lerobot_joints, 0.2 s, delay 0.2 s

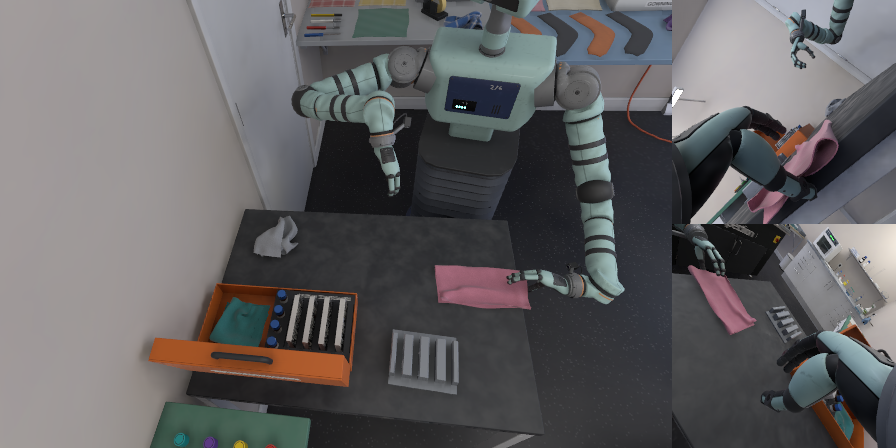R joints 55 70 -29 134 100 -97 72, 425 -180 221, 0 0 -100, 88 47 0, 36, tips 13 15 104, 18 64 105, 4 64 105. L joints 29 30 -3 63 148 -94 -66, 518 205 22, 19 -76 -62, -15 60 -78, 72, tips 13 3 104, 18 -81 105, 3 -81 105. Torso joints 242. Base. Camera 1116 -37 1010, -54 -25 -80, -32 94 -8
{"right_j1.pos": 55.4, "right_j2.pos": 70.3, "right_j3.pos": -28.5, "right_j4.pos": 134.2, "right_j5.pos": 99.8, "right_j6.pos": -97.5, "right_j7.pos": 72.4, "right_grip.pos": 45, "right_thumb_x.pos": 12.7, "right_thumb_y.pos": 15.1, "right_thumb_z.pos": 104.4, "right_index_x.pos": 17.8, "right_index_y.pos": 63.7, "right_index_z.pos": 105.1, "right_middle_x.pos": 3.7, "right_middle_y.pos": 64.0, "right_middle_z.pos": 105.0, "left_j1.pos": 29.1, "left_j2.pos": 29.8, "left_j3.pos": -2.9, "left_j4.pos": 62.7, "left_j5.pos": 147.7, "left_j6.pos": -93.8, "left_j7.pos": -66.4, "left_grip.pos": 89, "left_thumb_x.pos": 12.7, "left_thumb_y.pos": 3.0, "left_thumb_z.pos": 104.5, "left_index_x.pos": 17.6, "left_index_y.pos": -81.3, "left_index_z.pos": 105.3, "left_middle_x.pos": 3.2, "left_middle_y.pos": -81.4, "left_middle_z.pos": 105.1, "t1.pos": 242.2, "forward.pos": 0.0, "left.pos": 0.0, "turn_left.pos": 0.0}

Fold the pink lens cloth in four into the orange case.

{"right_j1.pos": 55.4, "right_j2.pos": 70.3, "right_j3.pos": -28.5, "right_j4.pos": 134.2, "right_j5.pos": 99.7, "right_j6.pos": -97.4, "right_j7.pos": 72.4, "right_grip.pos": 44, "right_thumb_x.pos": 12.8, "right_thumb_y.pos": 15.0, "right_thumb_z.pos": 104.4, "right_index_x.pos": 17.8, "right_index_y.pos": 63.6, "right_index_z.pos": 105.2, "right_middle_x.pos": 3.7, "right_middle_y.pos": 64.5, "right_middle_z.pos": 105.1, "left_j1.pos": 28.7, "left_j2.pos": 30.6, "left_j3.pos": -2.8, "left_j4.pos": 65.8, "left_j5.pos": 147.4, "left_j6.pos": -92.5, "left_j7.pos": -64.4, "left_grip.pos": 88, "left_thumb_x.pos": 12.8, "left_thumb_y.pos": 2.9, "left_thumb_z.pos": 104.5, "left_index_x.pos": 17.6, "left_index_y.pos": -81.5, "left_index_z.pos": 105.3, "left_middle_x.pos": 3.2, "left_middle_y.pos": -81.5, "left_middle_z.pos": 105.1, "t1.pos": 242.2, "forward.pos": 0.1, "left.pos": 0.2, "turn_left.pos": 0.0}
